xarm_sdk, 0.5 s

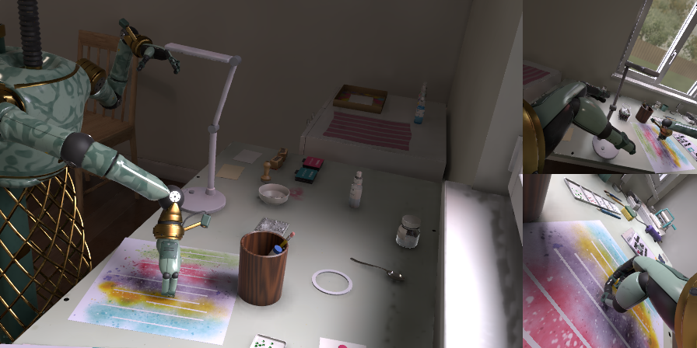R 528 -218 750, 0 0 -100, 35 -94 0, 0, tips 14 35 92, 16 43 93, 6 36 63. L 241 273 1081, 36 -85 -38, -93 -36 -7, 81, tips 13 10 103, 18 -89 104, 3 -89 105. Camera 927 -1051 1478, -24 87 -43, 95 30 8
right.set_servo_cartesian([528.2, -218.2, 749.8, 179.9, 0.0, 20.2])
right.set_gripper_position(0)
right.move_thumb(13.7, 35.3, 92.1)
right.move_index(16.1, 43.1, 92.8)
right.move_middle(5.5, 36.2, 62.7)
left.set_servo_cartesian([240.5, 273.0, 1081.4, -169.6, -67.1, -78.2])
left.set_gripper_position(850)
left.move_thumb(12.7, 10.3, 103.3)
left.move_index(17.8, -89.0, 104.3)
left.move_middle(3.5, -89.5, 105.3)

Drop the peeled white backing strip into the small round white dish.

right.set_servo_cartesian([534.6, -215.5, 762.3, 179.9, 0.0, 20.1])
right.move_thumb(15.7, 42.4, 87.8)
right.move_index(17.0, 37.5, 88.9)
right.move_middle(5.6, 36.3, 57.2)
left.set_servo_cartesian([240.5, 273.0, 1081.4, -169.8, -67.1, -78.1])
